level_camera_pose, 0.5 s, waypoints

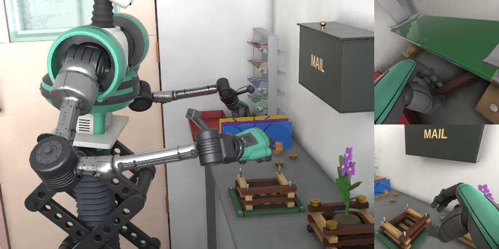R 137 429 1128, 12 71 70, 86 -43 28, 32, tips 15 23 125, 24 71 126, 6 70 125, -10 40 66, -22 39 59. L 217 624 1968, 19 98 -8, -41 0 -91, 9, tips 15 -34 124, 23 -58 125, 6 -58 125, -10 -40 60, -21 -40 54. Base. Camera 641, -1 29 96, 100 4 0
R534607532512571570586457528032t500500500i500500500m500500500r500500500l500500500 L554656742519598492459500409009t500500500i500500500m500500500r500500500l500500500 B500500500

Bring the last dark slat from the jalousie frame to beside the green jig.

R534607532512571570586457528033r500500499 L552656744518598491457500410000t501488497i499507498m500506498r500499497l500499498
